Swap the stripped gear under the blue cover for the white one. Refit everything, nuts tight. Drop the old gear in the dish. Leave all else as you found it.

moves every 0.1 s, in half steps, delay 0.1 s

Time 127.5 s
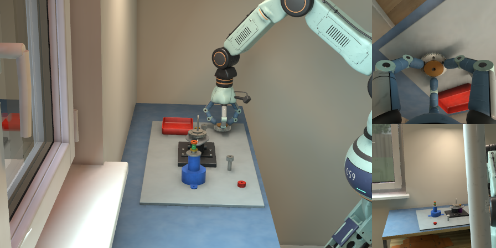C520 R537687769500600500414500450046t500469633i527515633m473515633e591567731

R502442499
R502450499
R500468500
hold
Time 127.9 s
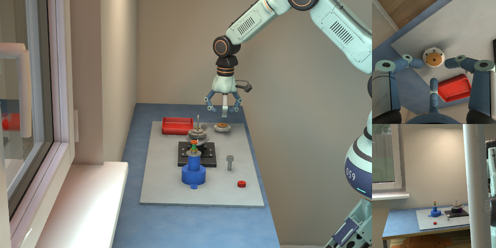C520 R538676770499600500414500450047t500468633i527515633m473516633e595561729

hold
hold
Rt500498502i502501502m498501502
Rt500488510i511507510m489506510
Rt500475514i527516515m473516515
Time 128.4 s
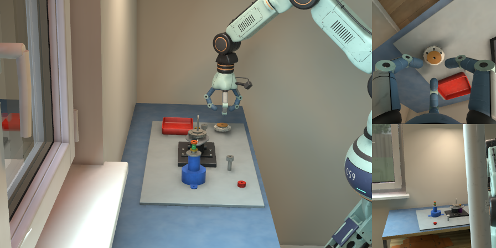C520 R537675770500600500414500450050t500467634i529516634m471516634e595562729

Rt500457512i535521512m465520512
Rt500466505i531518504m469518504
Rt500476499i519511499m481511499
hold
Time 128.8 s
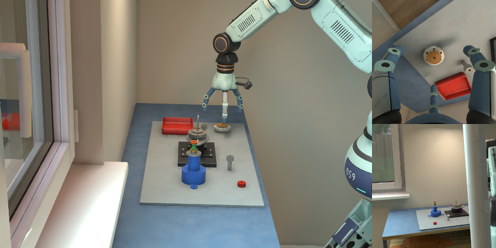C520 R537675770500600500414500450136t500425648i566538648m434538648e595562729

hold
hold
R491490475500496500500t500512500i490494500m510494500
R479480447500492500500t500513500m511494500
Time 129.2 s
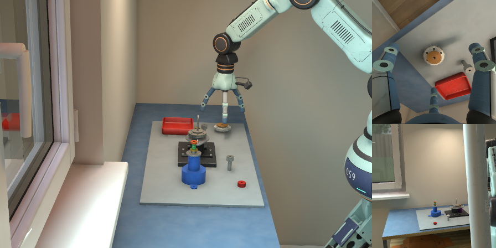C520 R537675768500600500414500449142t500421647i569540647m431539647e595561728

R471470423500488500500t500511499i491495499m509495499
R466466409500486500500t500506499i492495499m508495499
R466466405499486498500t500505500i491495500m509495500
R463464404499484498500t500505500i490494500m510494500
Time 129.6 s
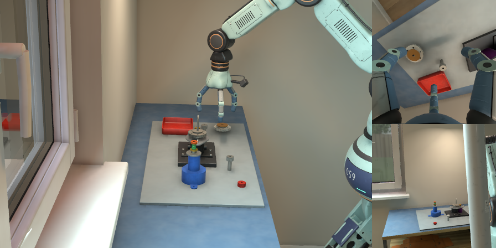C520 R530668749500600500419500441114t500434647i556532647m444532647e595557718

R463464404500484500500t500506500i489494500m510494500
R464464406498484501500t500507500i490494500m510494500
R465466403498484501500t500508500i490494500m510494500
R464466406500486500500t500508500i496497500m504498500
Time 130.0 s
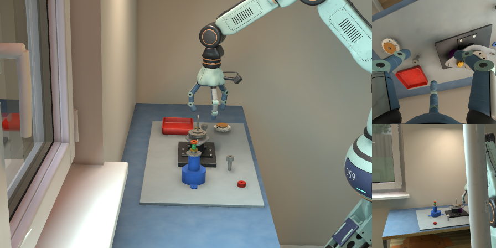C520 R522660729500600500427500431090t500442647i544525647m456525647e595555709

R464466409500486500500t500508500i496498500m504498500
R467468414497486499500t500508500i496498500m504498500
R476476434497490499500t500509500
R483484456500494500500t500501499i494497499m506497499
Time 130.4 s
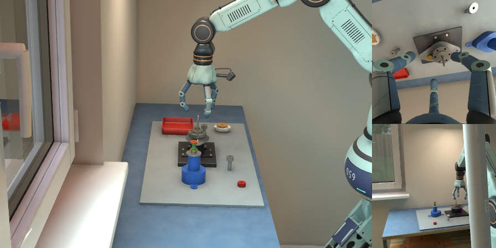C520 R515654712500600500434500425077t500451647i539523647m460523647e594556703

R491492479t500503500i499500500m501500500
R498498494498498501500t500503500i496498500m504498500
R500500500t500503500i502501500m498501500
Rt500501500
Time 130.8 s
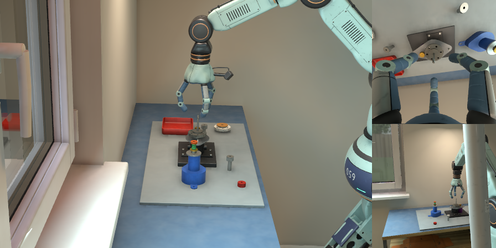C520 R514652708500600500435500424069t500456647i536521646m464521647e594556701

R500504500i502501500m498501500
R500528500
R501554502
R498568501
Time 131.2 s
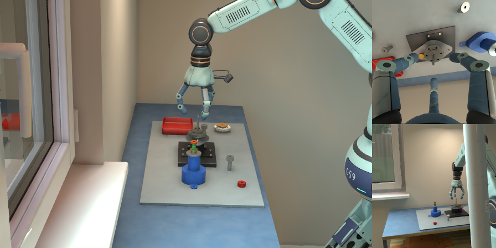C520 R514658708500600500435500424072t500456646i538522646m462522646e592558701

R500568500
R500556500
R500540500t500506500i495497500m505497500
R500522500t500501500i498499500m502499500
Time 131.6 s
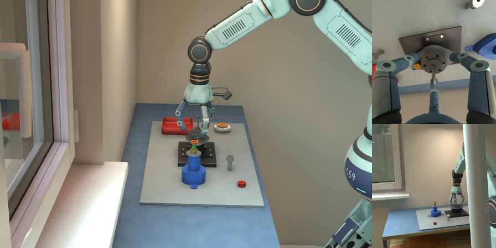C520 R514670708500600500435500424070t500457647i537522646m463522646e588563701

Rt500505499i494496499m506496499
Rt500505500i496497500m504497500
hold
Rt500504501i497498501m504498501
